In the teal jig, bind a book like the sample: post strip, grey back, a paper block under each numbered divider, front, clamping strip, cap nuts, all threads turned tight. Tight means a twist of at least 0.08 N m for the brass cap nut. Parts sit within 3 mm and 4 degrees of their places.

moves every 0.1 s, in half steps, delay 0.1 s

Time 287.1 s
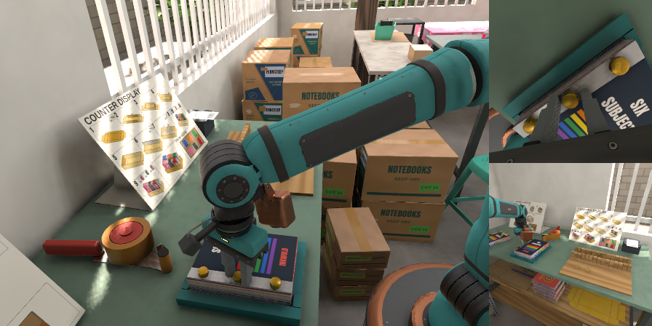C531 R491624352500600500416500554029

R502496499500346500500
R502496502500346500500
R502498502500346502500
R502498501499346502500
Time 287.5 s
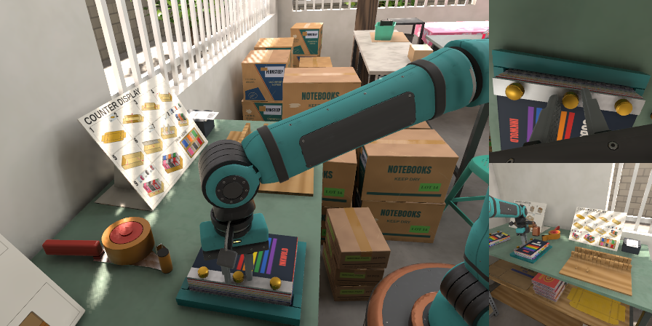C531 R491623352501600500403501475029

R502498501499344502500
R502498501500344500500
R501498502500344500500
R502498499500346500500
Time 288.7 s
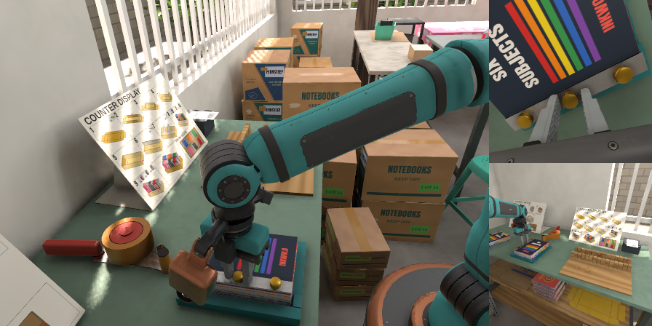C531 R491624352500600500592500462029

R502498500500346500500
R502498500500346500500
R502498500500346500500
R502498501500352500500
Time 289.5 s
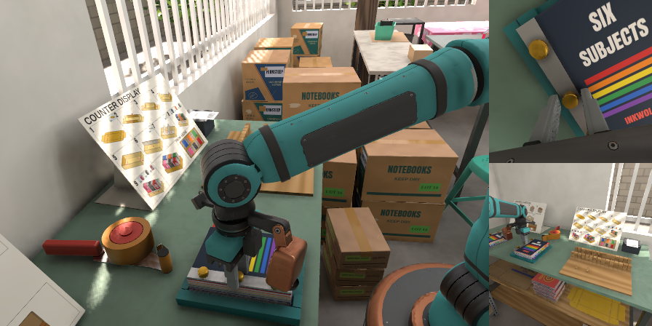C531 R491624352500600500546500589029

hold
hold
R500496500499500498500
R500494500501500497485
hold
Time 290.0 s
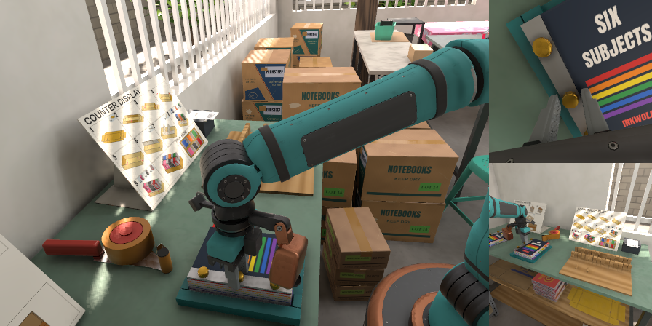C531 R491623352500600500543500590029

hold
hold
R502496499500502500500
R502496499500516500500
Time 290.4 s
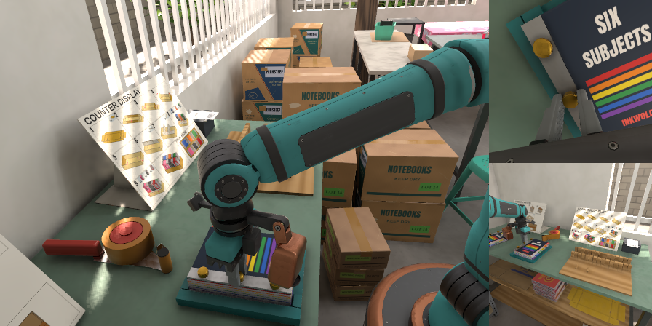C531 R491623352501600500543499590019

R502496499500536500500
R503496501501572502500
R503496501501606502500
R503496501499632503500
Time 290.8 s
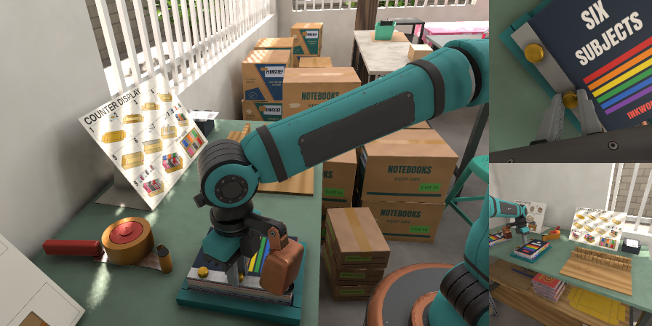C531 R491623352501600501562499578019

R503496500499644501500
R502496501499650502500
R500496500500650500500
R500496500500650500500
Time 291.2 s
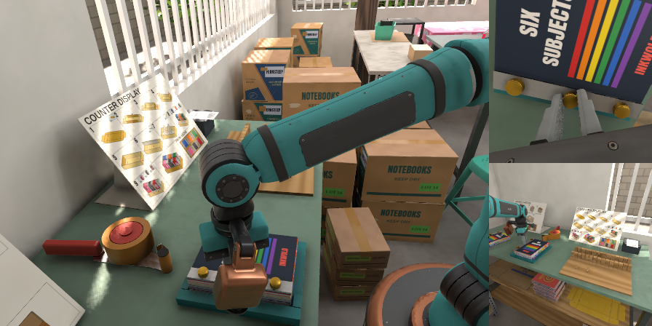C531 R491623352501600500599499514019

R500496500500650502500
R502496500500652502500
R502496499501652502500
R502496499501652502500
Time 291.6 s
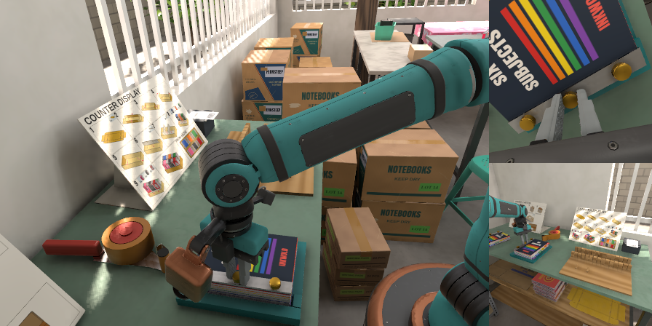C531 R491623352500600500578500438019

R501496501501650501500
R502496501502650501500
R502496501500650500500
R502496500500652500500
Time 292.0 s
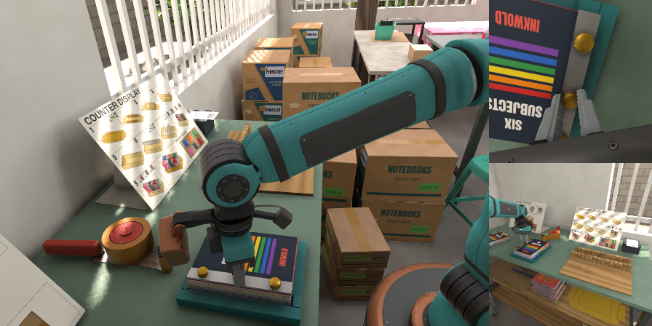C531 R491623352500600500509500400019

R502496500502652500500
R502496502502652500500
R501496502502650499500
R501496502500650500500
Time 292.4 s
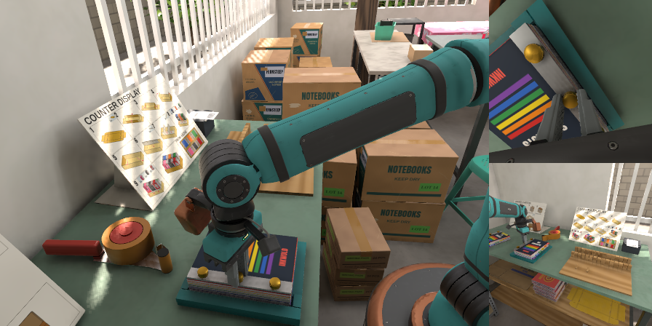C531 R491623352500600500434500425019

R501496501500650500500
R502496501502650501500
R502496501502652501500
R502496500502652500500
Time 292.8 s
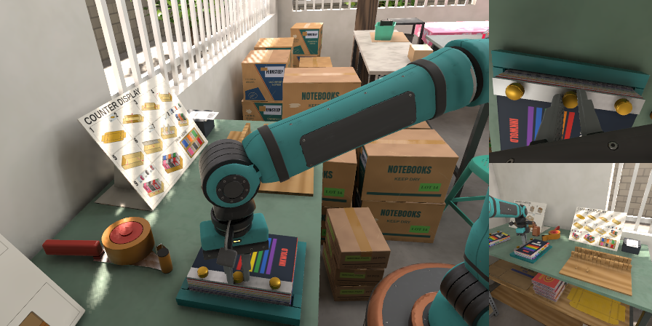C531 R491623352500600500400500495019

R502496502500652500500
R502496501500650500500
R503496501500644500500
R503496500500606500500
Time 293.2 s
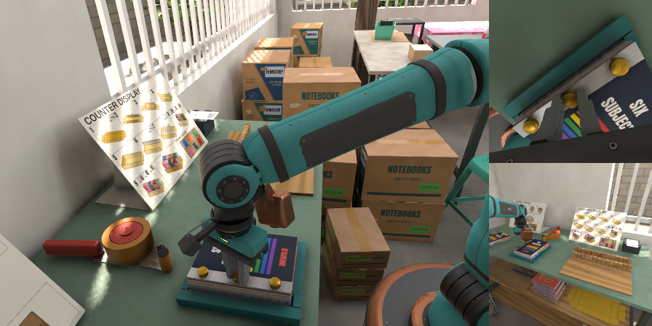C531 R491623352500600501428500569019

hold
R502496501498526499500
hold
hold
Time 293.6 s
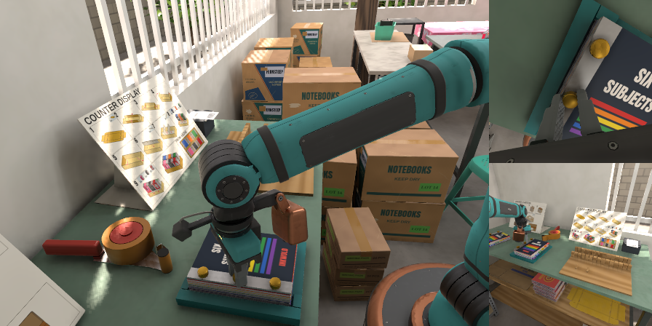C531 R491623352500600500457500590019

hold
R502496501500500500510
R502496501500500500509
hold
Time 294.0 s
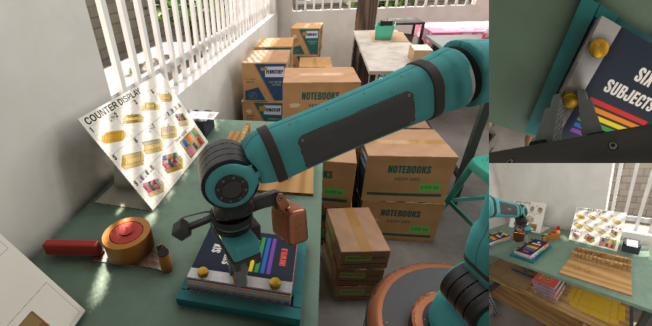C531 R491623352501600500457500590029

hold
R502498501500492500500
R502498501500454500500
R502498501500410500500
R503498499500372500500
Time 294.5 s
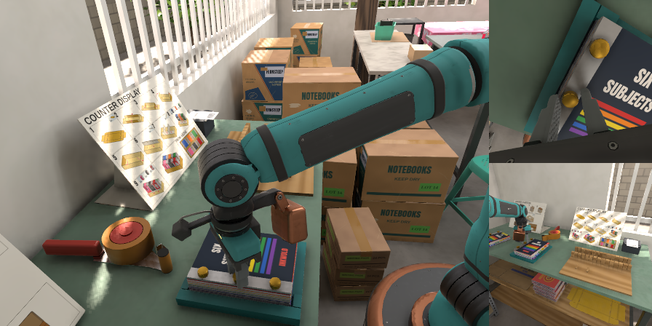C531 R491623352501600500453500588028

R503498500500354500500
R503498500500348500500
R503498501500346500500
R501498502498346501500
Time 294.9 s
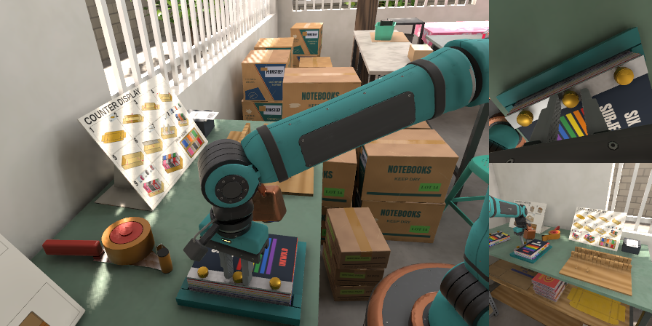C531 R491623352501600501407501536028

R502496500498346500500
R502496500498346500500
R502496501500344500500
R502498501499344502500
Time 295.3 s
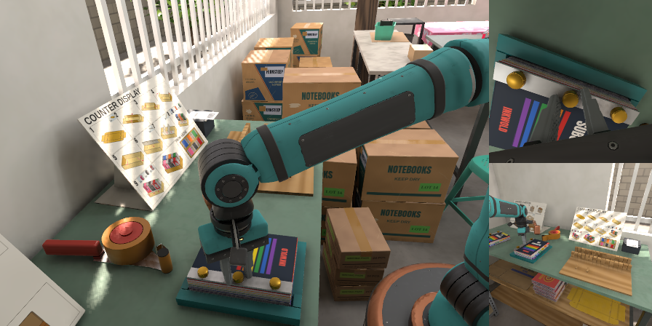C531 R491623352501600500410501456028

R502498501499344502500
R501498502498346501500
R503498501500346500500
R502498499500346500500
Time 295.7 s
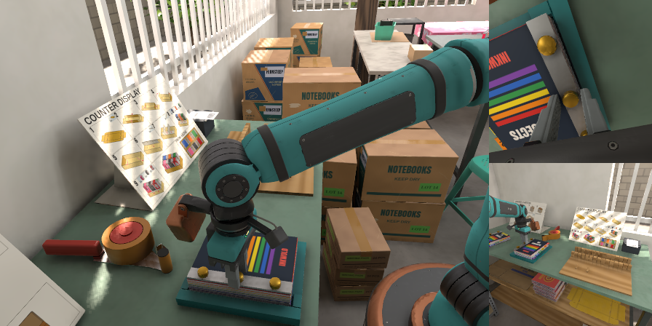C531 R491623352500600500473500404028

R502498500500346500500
R502498500498344500500
R502498501498344499500
R502498501498344499500
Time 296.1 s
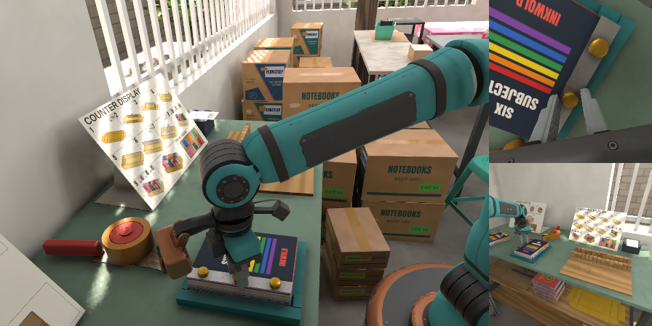C531 R491623352500600501552500415028

R501498501499346499500
R501498502500346500500
R501498502498346501500
R502496500498346500500
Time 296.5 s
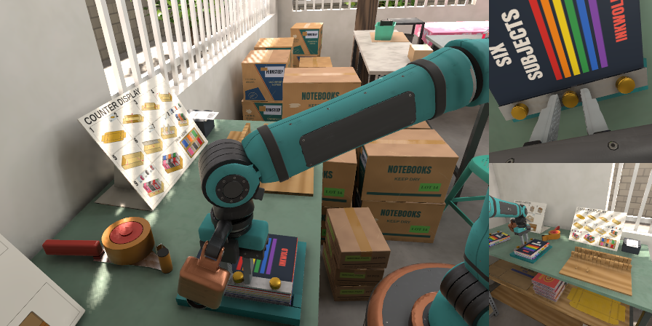C531 R491623352500600500598500481028

R502496500498346500500
R502498500500344500500
R502498501500352500500
R502498501501390498500
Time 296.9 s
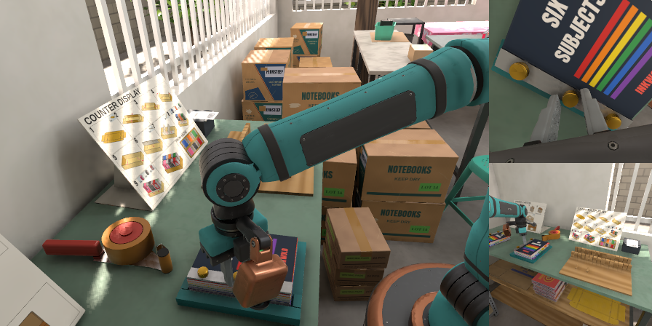C531 R491623352500600500580500560028

hold
hold
R502498499500492500500
hold
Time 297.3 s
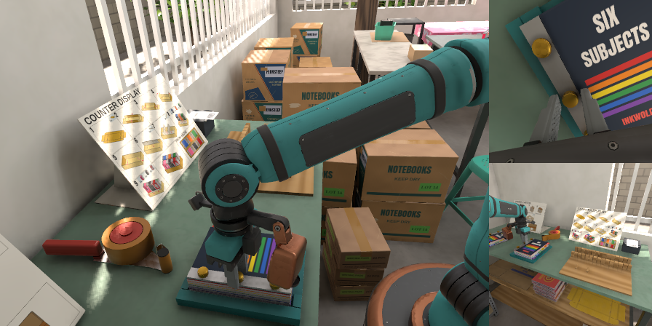C531 R491623352501600500544500590028

R502498499500500500485
R501498502500500500500
hold
hold
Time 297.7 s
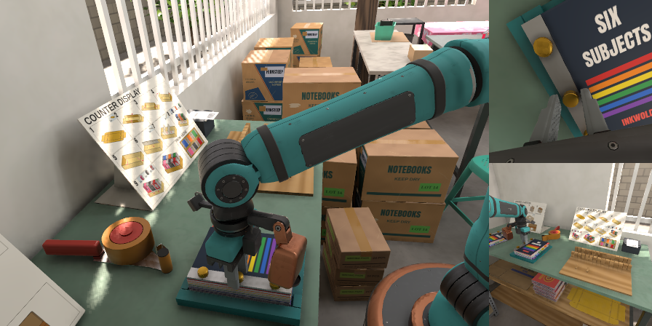C531 R491623352501600500543499590025

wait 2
R503498501500502500500
R503498501500516500500
R503498501500536500500
R503498501500572500500
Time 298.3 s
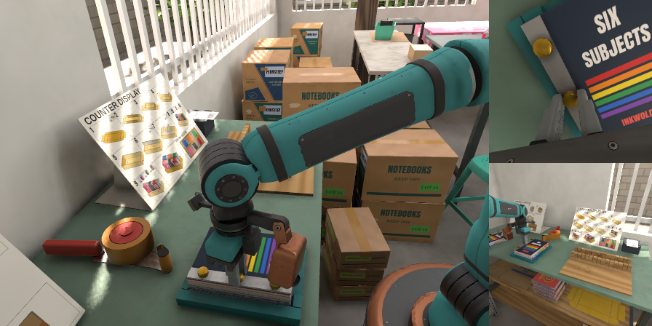C531 R491623352501600500545500589019

R503498501500606500500
R503498501500632500500
R503498500501644501500
R502498501502650501500
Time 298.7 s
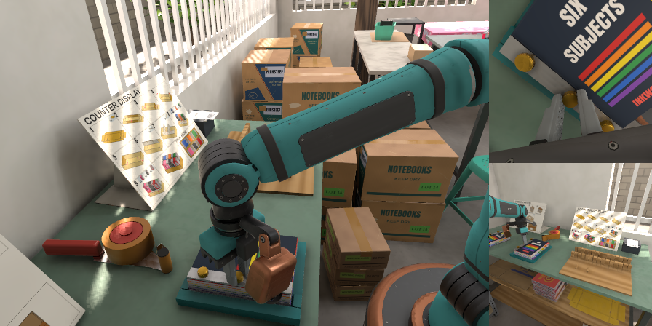C531 R491623352501600500580500560019

R502498501502650501500
R502498500500650500500
R502498500500650502500
R502498500500652502500
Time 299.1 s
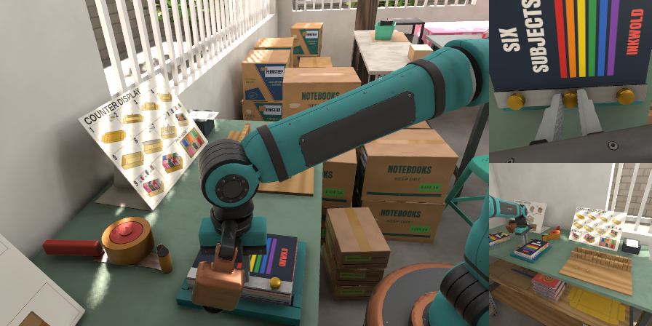C531 R491623352501600500599499484019

R502498499501652502500
R500498500500652500500
R501498501501650501500
R502498501502650501500
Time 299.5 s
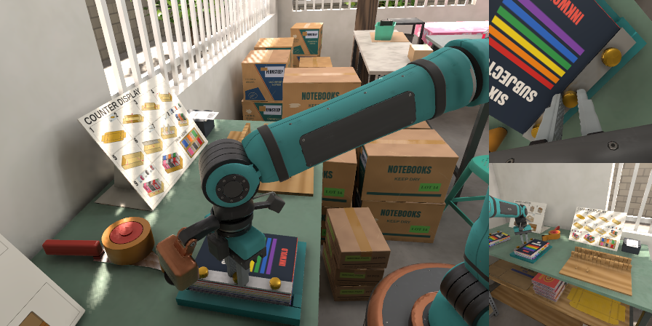C531 R491623352500600500556500417019

R502498501502650501500
R502498500502652500500
R502498500502652500500
R502498500502652500500
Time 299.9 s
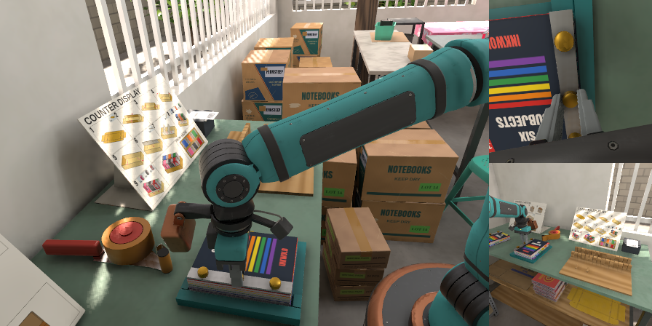C531 R491623352500600500479500402019

R501498502500650500500
R501498502500650500500
R501498501500650500500
R502498501503652499500
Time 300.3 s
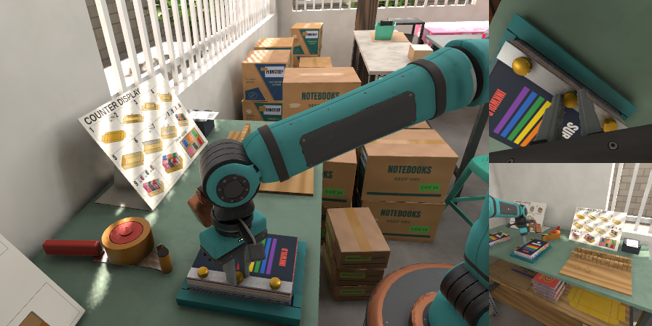C531 R491623352500600500415500448019

R502498501503652499500
R502498500502652500500
R502498500500650500500
R502498501500650500500
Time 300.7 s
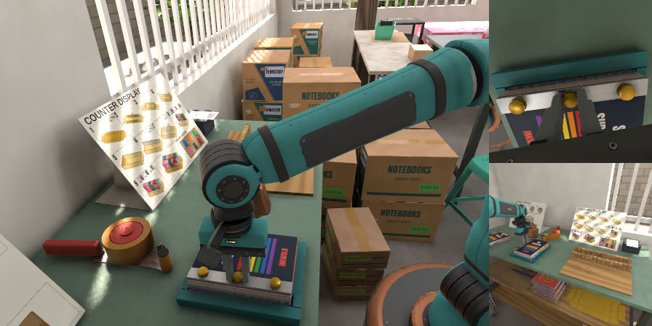C531 R491623352500600501403500526019

R503498501500642500500
R501498502500606500500
R502498501500562500500
hold
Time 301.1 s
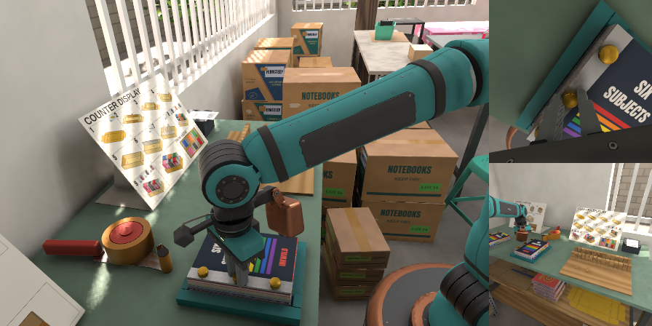C531 R491623352500600501447500585019

hold
hold
hold
R502496501500500500510
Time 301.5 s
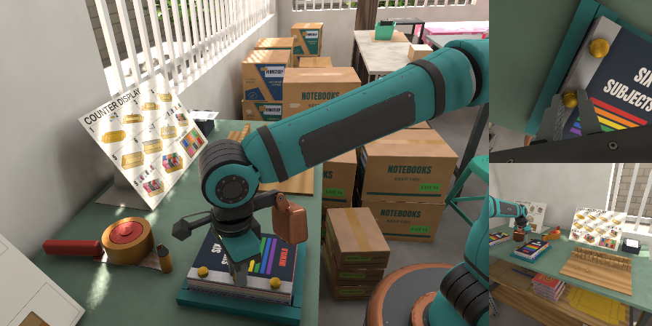C531 R491623352501600500457500590019

R502496501500500500509
hold
hold
R502498501500494500500
R502498501500454500500
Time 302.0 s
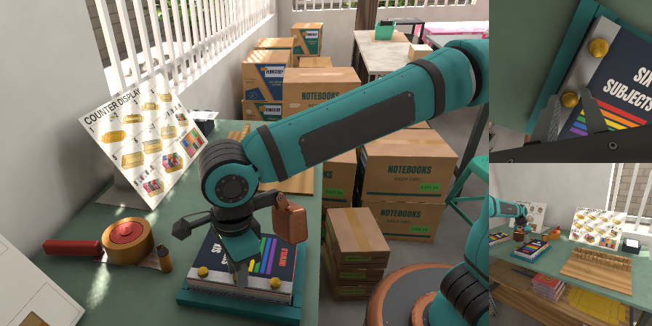C531 R491623352501600500457500590028

R502498501500410500500
R502498501500372500500
R503498500500354500500
R503498500500348500500
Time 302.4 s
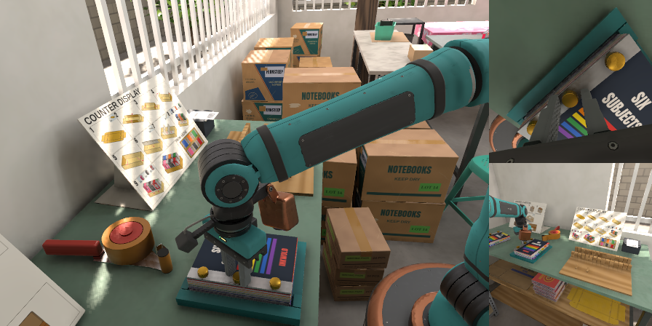C531 R491623352501600501422500562028

R502498499500346500500
R502498499498346501500
R502498500498346500500
R502498502498346500500
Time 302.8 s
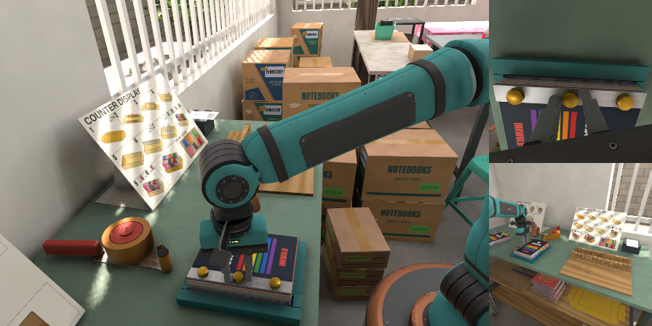C531 R491623352501600500401501485028

R502498500500344500500
R502498501500344500500
R502498501500344500500
R501496502498346501500
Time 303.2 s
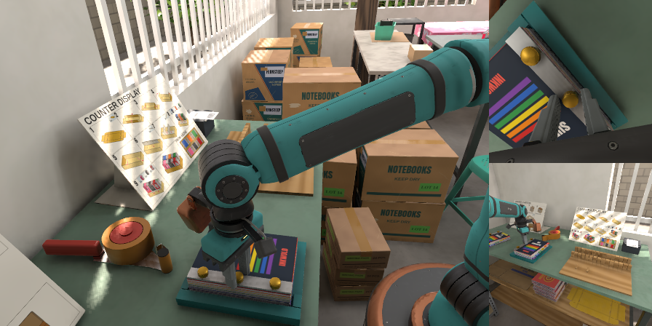C531 R491623352501600501445501417028

R501496502498346501500
R502496499498346501500
R502498500498346500500
R502498500500346500500
